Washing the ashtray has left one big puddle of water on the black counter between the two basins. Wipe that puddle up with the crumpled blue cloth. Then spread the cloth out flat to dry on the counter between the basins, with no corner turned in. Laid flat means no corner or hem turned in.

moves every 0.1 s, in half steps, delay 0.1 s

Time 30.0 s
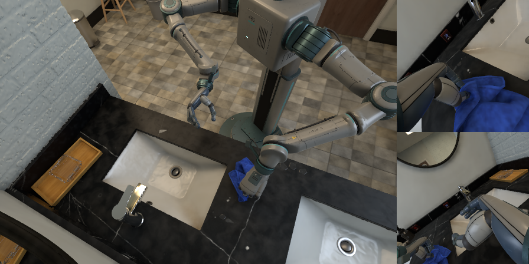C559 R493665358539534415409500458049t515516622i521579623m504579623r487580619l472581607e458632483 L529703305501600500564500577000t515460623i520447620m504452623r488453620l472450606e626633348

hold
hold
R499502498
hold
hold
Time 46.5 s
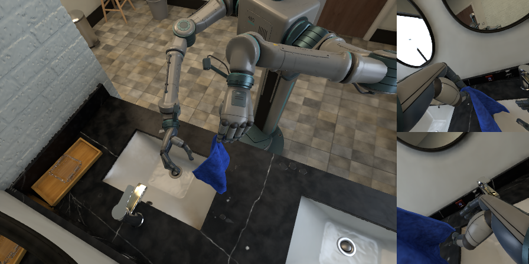C559 R478669315567531433429500429046t515517622i521578623m504578623r487579619l473578607e476638448 L505621316474592470500531595000t515460623i520447620m504452623r488453620l472450606e605601346

R535512467
R524510476
R513506485
R506502493
hold
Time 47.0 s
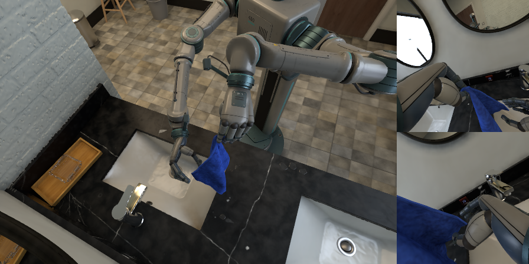C559 R484671309567531433429500429046t515517622i521578623m504578623r487579619l473578607e482640443 L505621316474592470500531595000t515460623i520447620m504452623r488453620l472450606e605601346

R500500500
hold
hold
hold
hold
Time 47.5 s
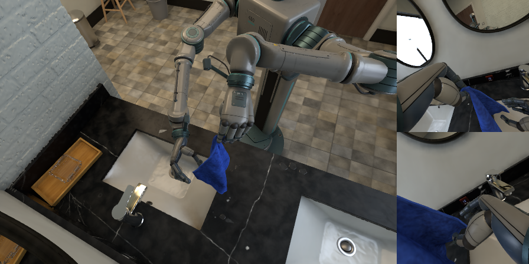C559 R484671309567531433429500430046t515517622i521578623m504578623r487579619l473578607e482640443 L506621316474592470500531595000t515460623i520447620m504452623r488453620l472450606e605601346

hold
hold
hold
hold
hold
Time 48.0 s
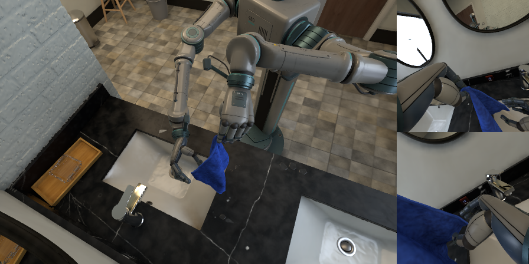C559 R484671309567531433429500430046t515517622i521578623m504578623r487579619l473578607e482640443 L506621316474592470500531595000t515460623i520447620m504452623r488453620l472450606e605601346

hold
hold
hold
hold
hold
